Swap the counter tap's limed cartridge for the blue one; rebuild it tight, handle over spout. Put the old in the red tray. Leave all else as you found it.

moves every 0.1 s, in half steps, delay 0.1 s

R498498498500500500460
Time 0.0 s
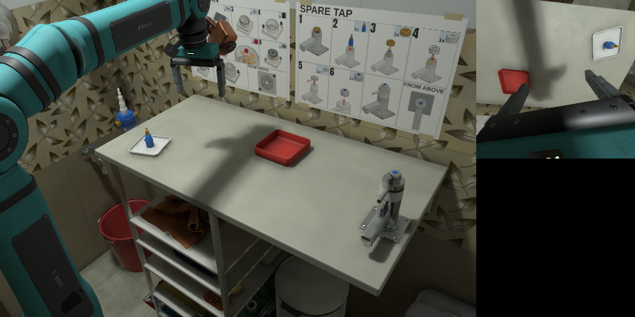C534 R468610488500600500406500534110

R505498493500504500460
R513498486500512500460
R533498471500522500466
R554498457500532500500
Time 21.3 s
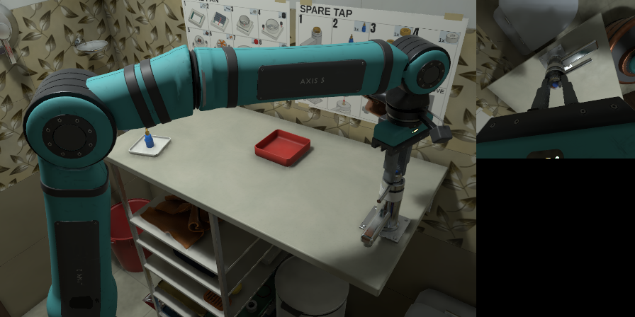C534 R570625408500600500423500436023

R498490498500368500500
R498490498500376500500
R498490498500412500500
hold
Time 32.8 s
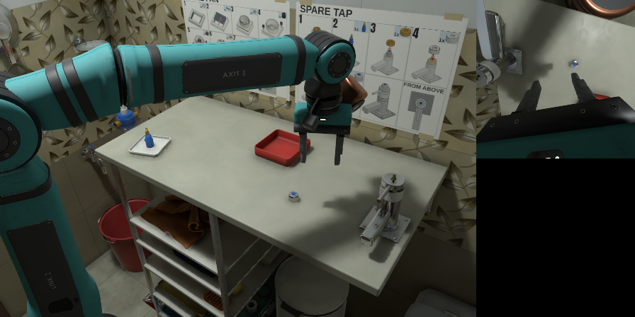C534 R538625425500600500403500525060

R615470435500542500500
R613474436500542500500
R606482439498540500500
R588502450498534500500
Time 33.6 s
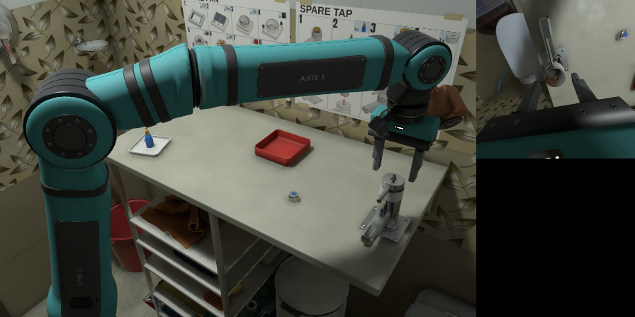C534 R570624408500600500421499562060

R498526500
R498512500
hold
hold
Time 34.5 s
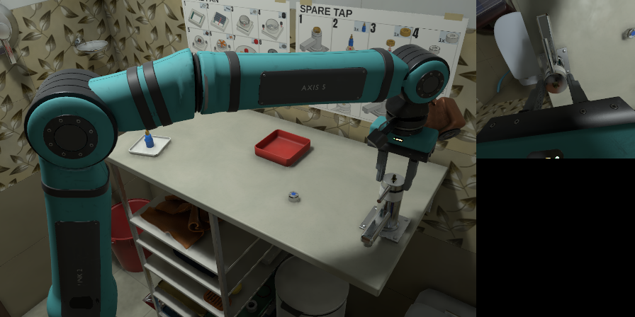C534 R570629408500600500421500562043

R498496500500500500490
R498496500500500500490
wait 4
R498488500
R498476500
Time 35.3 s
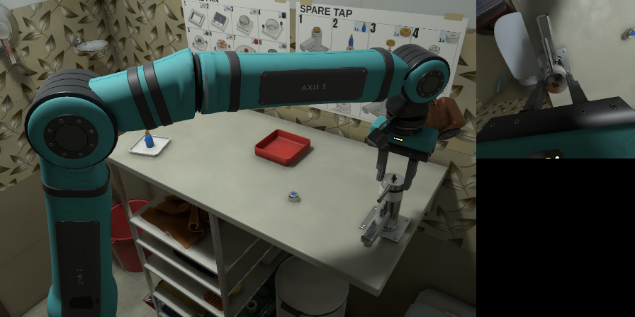C534 R570629408499600500421499562042

R498460500
R494452499
R480452501
R461460503
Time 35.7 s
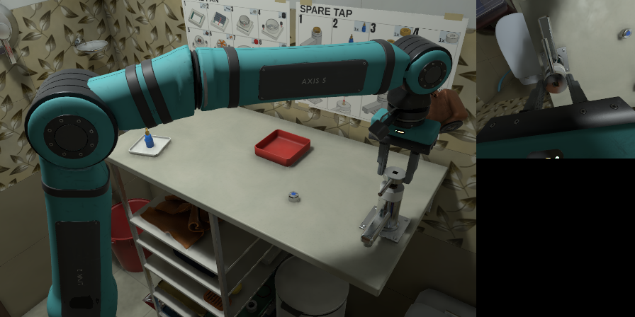C534 R570624408500600500421499562042

R429480510
R402500514
R384522516
R377532517
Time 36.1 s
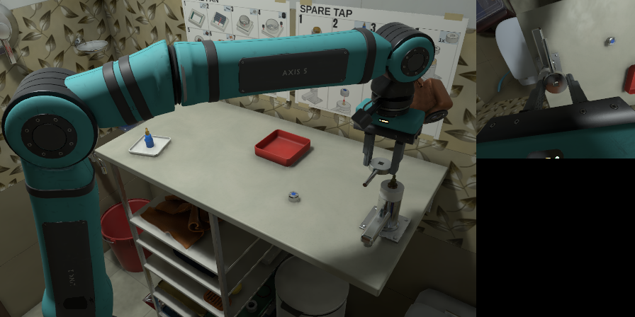C534 R560620410500600500421500562042

R381546518
R389558517500500500500
R406578514
R427596512
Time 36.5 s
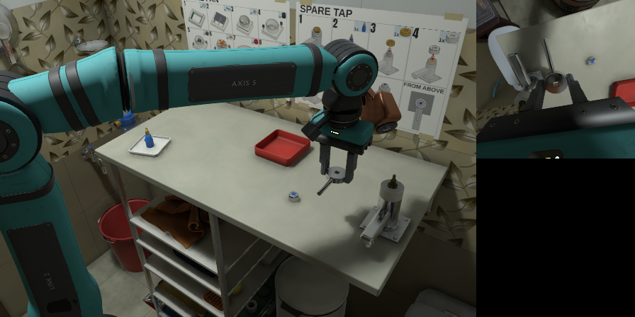C534 R540628413500600500421500562042

R454606506
R475604502
R488590500
R494576499
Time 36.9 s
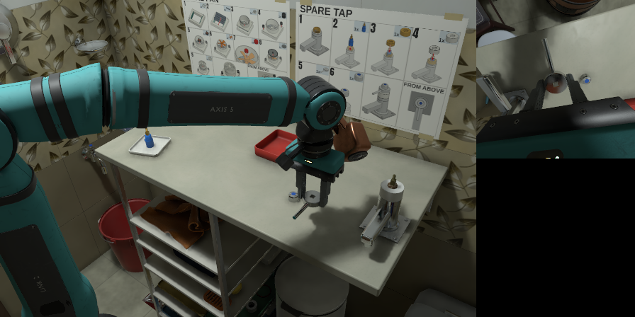C534 R530646415500600500421500562042

R496552499
R498530500
hold
R498500500500500500518
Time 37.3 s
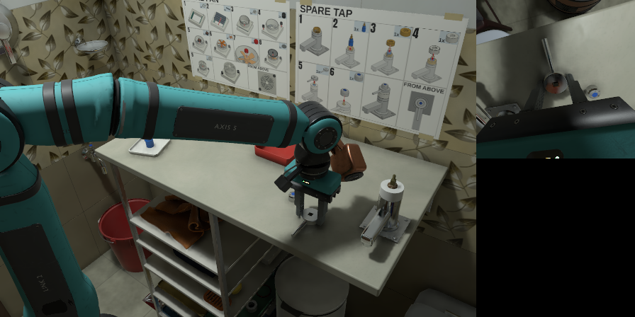C534 R530657415500600500421500562042

hold
hold
hold
hold
hold
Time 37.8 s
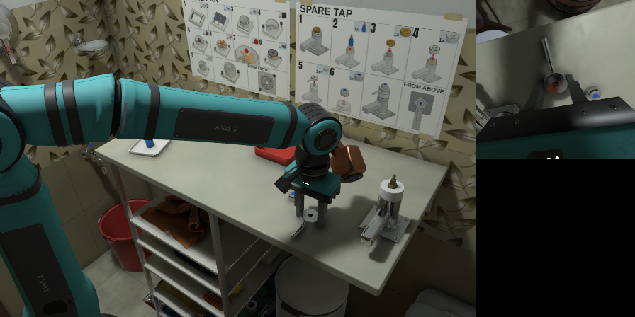C534 R530657415500600500421500562044

hold
hold
R498486498
R498468498
R498438498
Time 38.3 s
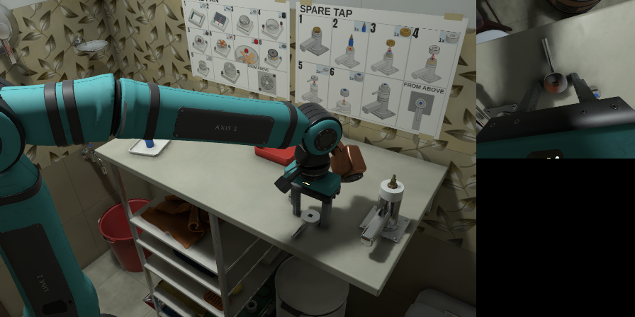C534 R530657415500600500421500562060

R500410500500502498500
R513388498500506500500
R529376495500508500500
R559384488500508500500
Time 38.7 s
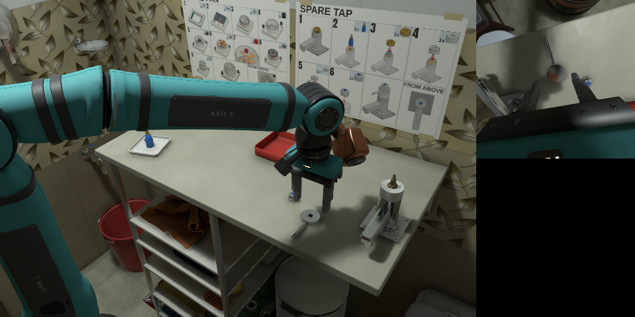C534 R530644415500600500422500563060

R584400484500508500500
R607426480500508500500
R621444478500508500500
R626462477500508500500
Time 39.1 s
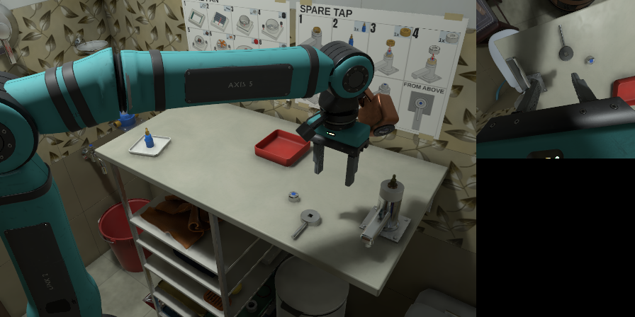C534 R543626413500600500425500566060

R621472478500508500500
R601494481500508500500
R575516487500508500500
R540544491500508498500
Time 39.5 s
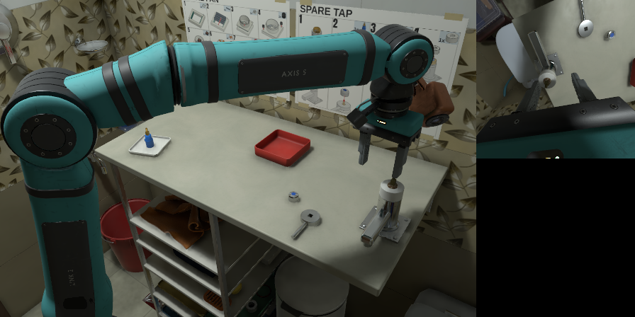C534 R564621409499600500428499570060

R517560495498508498500
R501564496498508498500
R498554500
R498540500
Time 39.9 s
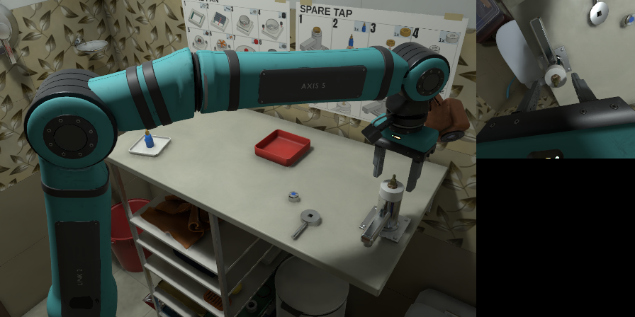C534 R570630408500600500432500573060

R498524500
hold
hold
hold
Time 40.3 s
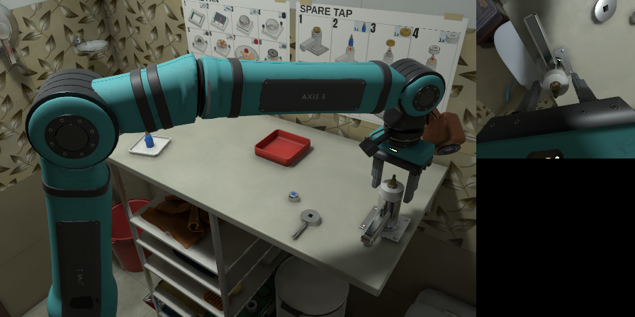C534 R570636408500600500433500574060

R498498500500500500480
hold
hold
hold
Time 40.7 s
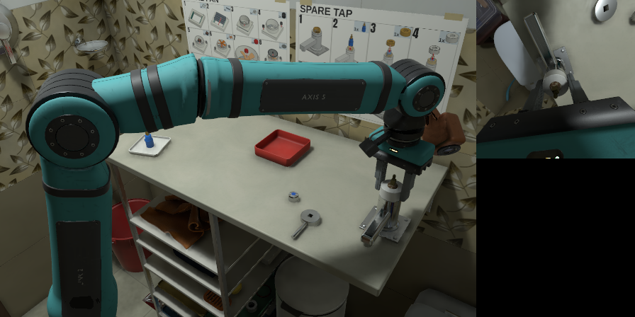C534 R570636408500600500433500574044

R496498497
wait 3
R498484500500502500500
R498470500500504500500
R498452500500506500500
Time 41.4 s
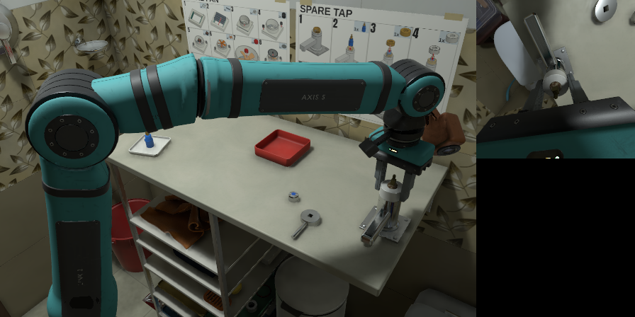C534 R570636408500600500433500574044

R496442499500506500500
R498438498502508500500
R496438499500508500500
R486446508500508500500
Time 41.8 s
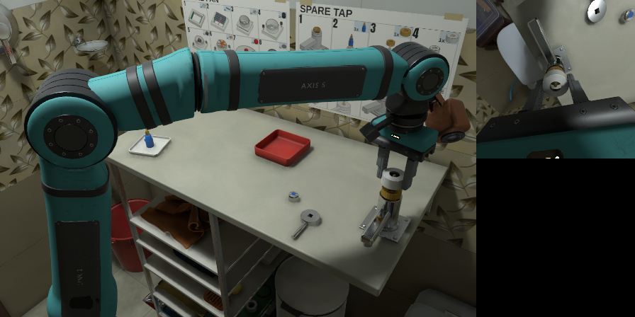C534 R570627408500600500436500577044

R472458520500508500500
R449482538500508500500
R432502551500508500500
R418522563500508500500
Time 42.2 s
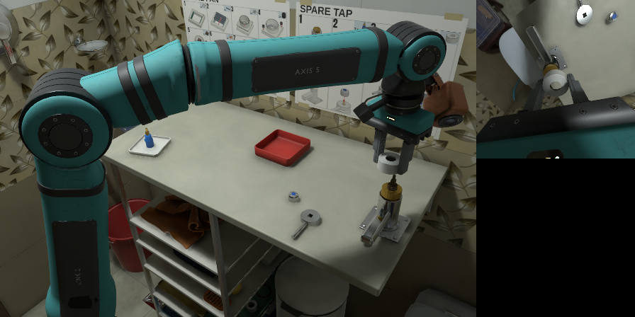C534 R566620411500600500440500580044

R413536566502508500500
R416550565502508500500
R423564560502508500500
R437582548500508500500
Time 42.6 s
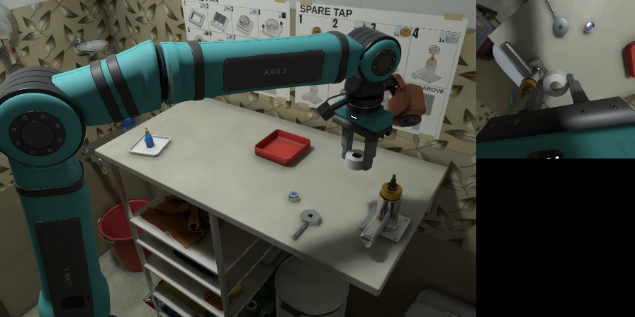C534 R552626422500600500444500583044

R451596536500508500500
R470600521500508500500
R484596509502508500500
R491586503502506500500
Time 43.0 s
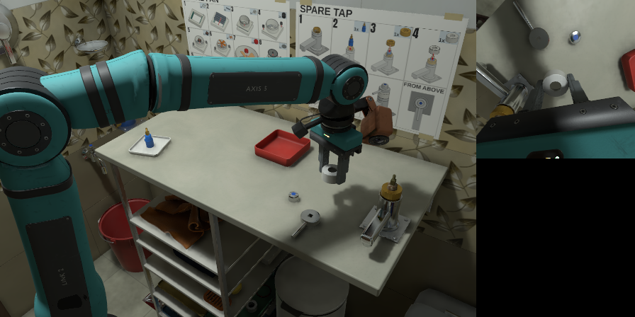C534 R543642430500600500448500585044

R496574501
R496550499500502498500
R498528500
R498510498
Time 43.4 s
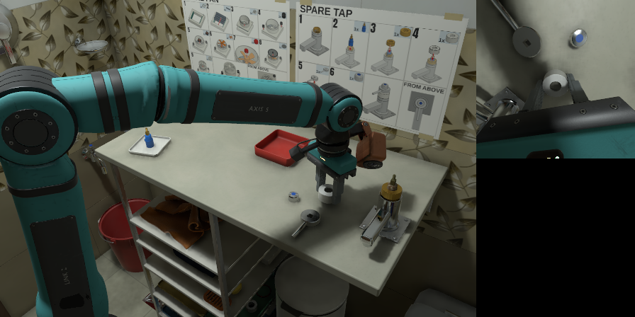C534 R543656430499600500450499587044

R498502500500500500518
hold
hold
hold
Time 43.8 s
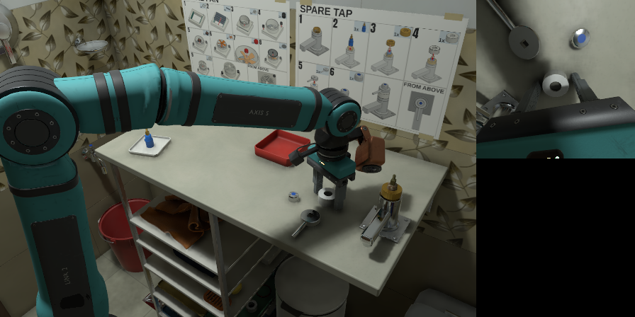C534 R543657430500600500450500587062

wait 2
R498474498500508500500
R498450498500518500500
R498418498500530498500
R501402496500538500500
